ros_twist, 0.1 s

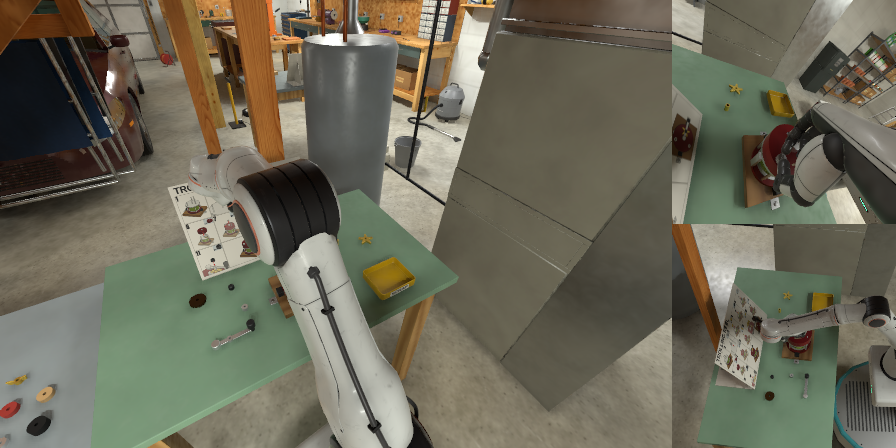R 579 -102 138, 0 -3 -100, -65 -76 3, 1, tips 22 50 155, 26 82 157, 9 63 92, -14 59 83, -31 58 75. Base. Camera 13 109 722, 64 -43 -63, -56 -83 0

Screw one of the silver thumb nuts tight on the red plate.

twist: {linear: {x: 0.008, y: 0.002, z: 0.002}, angular: {x: 0.05, y: -0.08, z: -0.58}}
gripper: {position: 0.000}
thumb: {thumb_x: 0.004, thumb_y: 0.015, thumb_z: 0.000}
index: {index_x: 0.005, index_y: -0.017, index_z: -0.005}
middle: {middle_x: 0.000, middle_y: 0.001, middle_z: -0.010}
ring: {ring_x: -0.002, ring_y: 0.014, ring_z: -0.017}
little: {little_x: 0.000, little_y: 0.000, little_z: 0.000}
cmd_vel: {linear: {x: 0.000, y: 0.000}, angular: {z: 0.00}}
